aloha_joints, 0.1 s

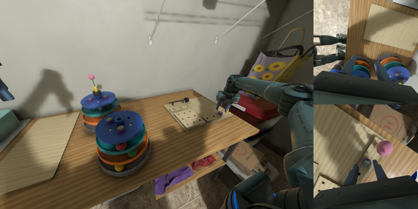R joints 101 66 -116 47 -78 74 24, 486 -648 65, 11 -9 -99, -70 -71 -2, 42. L joints 133 43 -109 84 -60 105 130, 461 253 331, 0 -1 -100, 100 0 0, 54. Torso joints 274. Base. Camera 112 -33 463, 78 -31 -54, -37 -93 0
[2.327, 0.743, -1.894, 1.459, -1.046, 1.832, 2.265, 0.49, 1.771, 1.150, -2.033, 0.819, -1.362, 1.289, 0.421, 0.38, 0.274, 0.000, 0.000, 0.000]

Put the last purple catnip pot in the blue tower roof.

[2.327, 0.742, -1.894, 1.459, -1.046, 1.832, 2.265, 0.49, 1.773, 1.152, -2.034, 0.826, -1.365, 1.287, 0.426, 0.38, 0.274, 0.000, 0.000, 0.000]
